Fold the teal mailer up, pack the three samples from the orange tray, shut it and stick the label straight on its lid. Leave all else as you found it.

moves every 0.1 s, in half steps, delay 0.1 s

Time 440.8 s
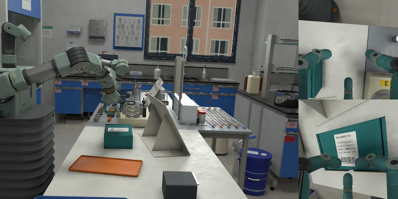C510 R460595645521591535445540427029t500477632i519511633m480511633e426519562 L436590715464593495443482580073t500545646i539478647m462478647e389529728

R459460439t500497500i503502500
R459460439t500494500i505503500m495503500
R462462441
R472472457m497502500
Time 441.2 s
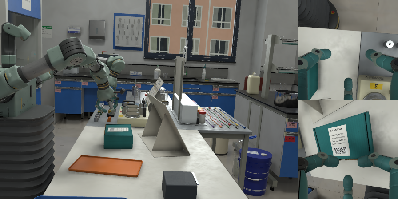C510 R452588633521591535445540427041t500471632i525514633m475514633e423510548 L432586720463593495443482580073t500545646i539478647m461478647e383528732

hold
hold
hold
hold
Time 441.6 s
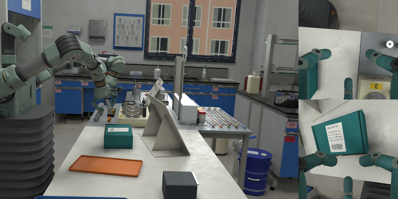C510 R451586631520592535445540427044t500470633i526515633m474515633e422508546 L431586720463593495443482580073t500545646i539478647m461478647e383528732

hold
hold
hold
R497498497 L497494497
hold
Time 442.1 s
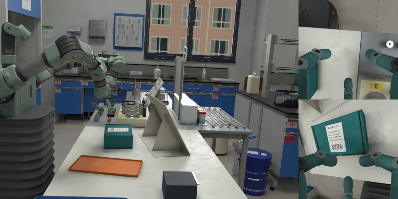C510 R451586631520592535445540427044t500470633i526515633m474515633e422508546 L432586720463593495443482580073t500545646i539478647m461478647e383528732

hold
hold
hold
hold
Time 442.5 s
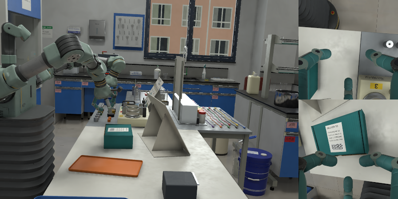C510 R451586631520592535445540427044t500470633i526515633m474515633e422508546 L432586720463593495443482580073t500545646i539478647m461478647e383527732

hold
hold
hold
hold
